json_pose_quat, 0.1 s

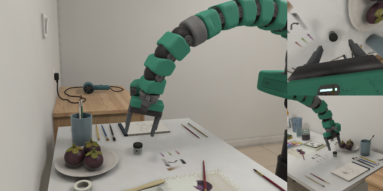R 775 6 86, 16 -18 -97, 97 -17 19, 83. Camera 994 745 385, -29 -93 -22, -96 29 3
{"arm": {"position": [0.775, 0.006, 0.086], "rotation": [0.120, 0.765, 0.633, 0.002], "gripper": 0.083}}

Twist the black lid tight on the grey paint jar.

{"arm": {"position": [0.770, 0.006, 0.097], "rotation": [0.157, 0.644, 0.748, 0.003]}}
